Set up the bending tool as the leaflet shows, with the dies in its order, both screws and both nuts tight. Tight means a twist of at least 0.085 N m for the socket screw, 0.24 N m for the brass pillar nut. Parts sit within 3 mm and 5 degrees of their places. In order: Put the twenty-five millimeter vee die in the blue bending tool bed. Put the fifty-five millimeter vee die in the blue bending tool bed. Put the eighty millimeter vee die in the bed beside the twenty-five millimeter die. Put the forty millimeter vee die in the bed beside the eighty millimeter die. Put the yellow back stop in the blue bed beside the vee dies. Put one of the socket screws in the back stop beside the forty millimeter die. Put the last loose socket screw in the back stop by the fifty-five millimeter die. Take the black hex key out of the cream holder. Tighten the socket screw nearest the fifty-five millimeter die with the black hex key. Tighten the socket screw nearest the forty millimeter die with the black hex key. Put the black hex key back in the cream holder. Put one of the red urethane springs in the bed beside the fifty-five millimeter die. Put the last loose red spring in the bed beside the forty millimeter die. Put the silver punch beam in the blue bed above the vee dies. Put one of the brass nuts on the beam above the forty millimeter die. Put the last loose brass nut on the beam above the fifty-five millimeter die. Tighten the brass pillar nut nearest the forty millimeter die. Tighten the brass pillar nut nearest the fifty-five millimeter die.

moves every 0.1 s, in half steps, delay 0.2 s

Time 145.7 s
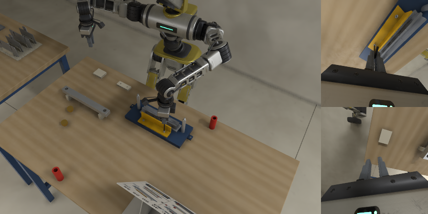C550 R411736555500600500490500400020e398706621 L510748435500600500517500599004e567684479

L500508500
L498508501500508500500
L500506500500542500500
L500502500500572500500
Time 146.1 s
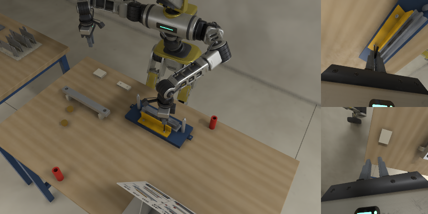C550 R410736555500600500490500400020e398706621 L510750435500600500517500599004e566683479

L500502500500554500500
hold
L500502500501502502500
hold
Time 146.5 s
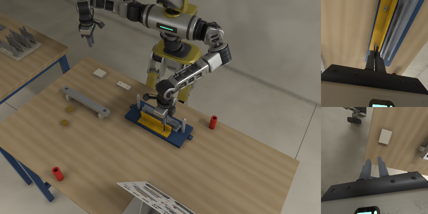C550 R411736555500600500490500400020e398706621 L510750435501600500552500585004e567685478

L500502500500500500500
L500502500500508500500
L500502500500550500500e500500500
L500502500500594500500
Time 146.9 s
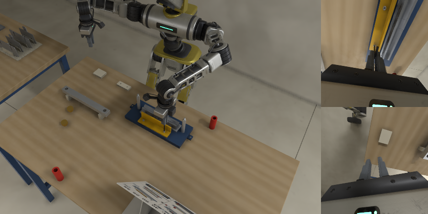C550 R411736555500600500490500400020e398706621 L510750435500600500553500585004e567686478

L500502500500612500500
L500502500500616500500e505510497
L500502500500616500500
L500502500500616500500
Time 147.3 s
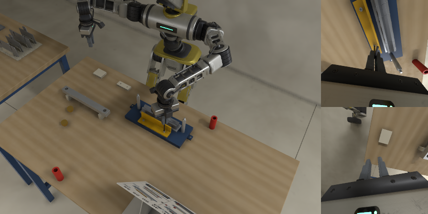C550 R411736555500600500490500400020e398706621 L510750436500600500595500531004e568687478

L499502498500618500500e502512496
L499502498500618500500
L499502498500616500500e501508497
L499502498501616502500
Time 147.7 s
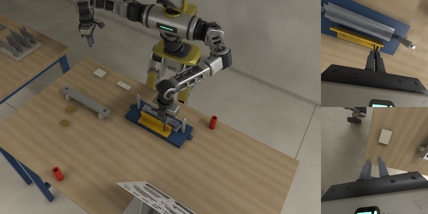C550 R411736555500600500490500400020e398706621 L510750436500600500583500445004e569689477

L500502500500616500500
L498502501500616500500e502508499
L498502501500616500500
L497502499500618500500
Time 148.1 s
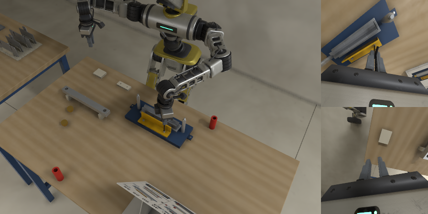C550 R411736555500600500490500400020e398706621 L510750435500600500510500400004e569692476

L499502498501618502500e502506499
L500502500501616502500
L498502501500616500500
L498502501500616500500e502506499
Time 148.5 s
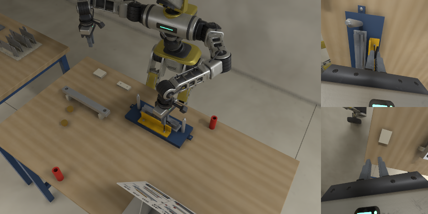C550 R411736555500600500490500400020e398707621 L510750435500600500437500423004e569694476

L498502501501616502500
L498502501501618502500
L498502501500618500500e502506499
L500500500500608500500
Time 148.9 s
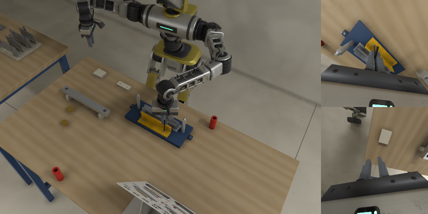C550 R411736555500600500490500400020e398706621 L510750435500600500401500512004e570695476

L500492500501560502500
L500484500501504502500
L498484501500452500500e497488502
L500496500500416500500e499488503
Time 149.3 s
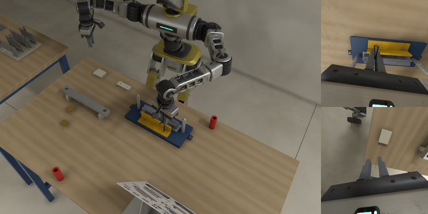C550 R410736555500600500490500400020e398706621 L510750435500600500425500566004e570696476

L502502499500396500500
L500500500500388500500
L500498500500384500500e498494501
L500500500500382500500
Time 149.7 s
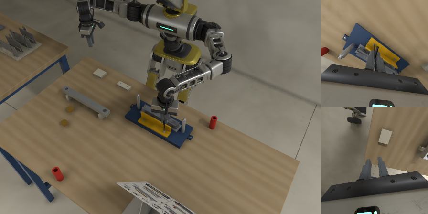C550 R411736555500600500490500400020e398706621 L510748435500600500400500505004e570694476

L500500500500382500500e497488502
L500502500500384500500
L500500500500384500500
L500500500500384500500e497490502
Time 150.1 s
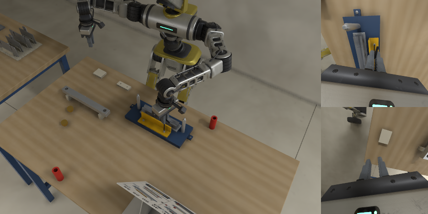C550 R411736555500600500490500400020e398706621 L510748435500600500434500425004e570693476

L500500500500384500500
L498500501501384502500e497488502
L500500500501382502500
L500500500500382500500
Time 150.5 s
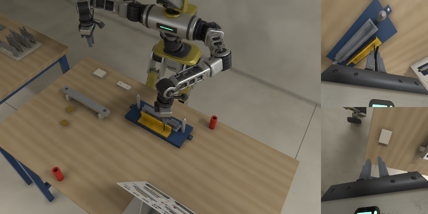C550 R410736555500600500490500400020e398706621 L510748435500600500516500401004e569691477

L500502500500384500500e497490502
L500500500500384500500
L500498500500384500500
L500500500500382500500e496488505
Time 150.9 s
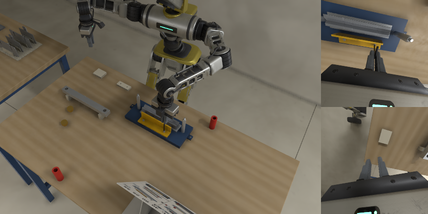C550 R411736555500600500490500400020e398706621 L510749435500600500581500442004e569689477

L500500500500382500500
L500500500500384500500e496486505
L500500500500384500500
L500500500500384500500
